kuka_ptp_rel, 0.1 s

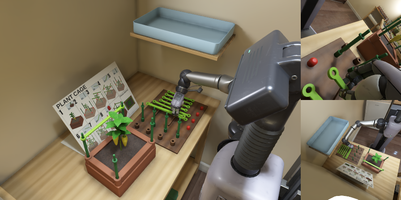R joints 79 79 82 67 -49 -83 -110, 406 -422 831, 0 -1 -100, 0 100 -1, 6, tips 12 29 104, 20 48 105, 5 48 105, -8 29 53. Torso joints 739. Base. Camera 87 392 1657, 39 -65 -65, -85 -52 1

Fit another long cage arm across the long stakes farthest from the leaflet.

PTP_REL {A1 0.17, A2 0.10, A3 -0.01, A4 0.14, A5 -0.06, A6 -0.09, A7 0.13}
GRIP(0.0)
